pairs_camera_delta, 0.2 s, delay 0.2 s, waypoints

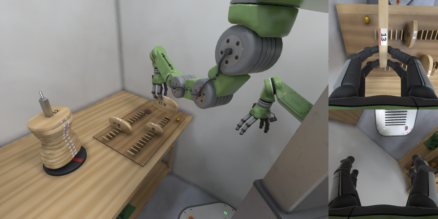R 471 107 824, -8 85 53, -98 3 -20, 126, tips 18 -74 147, 18 74 147, -18 74 147, -18 -74 147. L -24 -80 968, 4 90 43, -52 38 -76, 11, tips 19 13 146, 18 -14 146, -18 -13 146, -18 14 146. Base. Camera 637, 8 -84 -53

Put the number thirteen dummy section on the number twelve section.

R: position x=-1 y=+0 z=-1 rotation rx=+0.1 ry=+0.0 rz=+0.0 | L: position x=-41 y=-61 z=-86 rotation rx=-5.8 ry=-0.4 rz=+11.5 grip=-11 thumb thumb_x=+0 thumb_y=-26 thumb_z=-15 index index_x=+0 index_y=+38 index_z=-23 middle middle_x=+0 middle_y=+36 middle_z=-22 ring ring_x=+0 ring_y=-36 ring_z=-22 | base forward=+0 left=+0 turn_left=+0.0
